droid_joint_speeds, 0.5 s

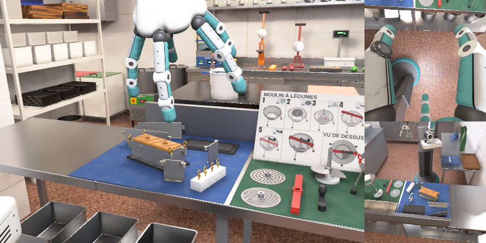R joints 85 -17 119 21 63 75, 179 -397 473, 35 -25 -90, -92 -27 -28, 158, tips 0 -90 147, 85 -28 147, 53 73 147, -53 73 147, -85 -28 147. Torso joints 801. Base. Camera -327 -377 552, 96 -2 -29, -3 -100 -2

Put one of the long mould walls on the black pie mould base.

[-0.01, 0.00, 0.00, -0.01, -0.01, 0.02, 0.00, 0.000, 0.000, 0.000, 0.000, 0.000, 0.000, 0.000, 0.000, 0.000, 0.000, 0.000, 0.000, 0.000, 0.000, 0.000, 0.000, 0.089, -0.037, -0.132]
